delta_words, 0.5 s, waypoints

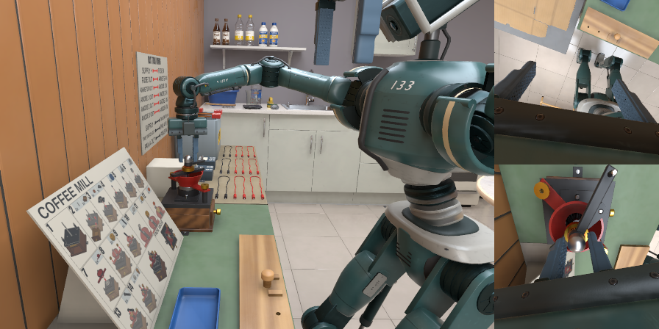R -172 255 988, 0 100 1, 96 0 29, 31. L 117 -25 449, 0 100 0, -17 0 99, 110. Base. Camera 1224, 1 26 96, 100 -3 0

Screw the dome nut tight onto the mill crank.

R left 1 up 1 ccw 62 L right 0 B500500500
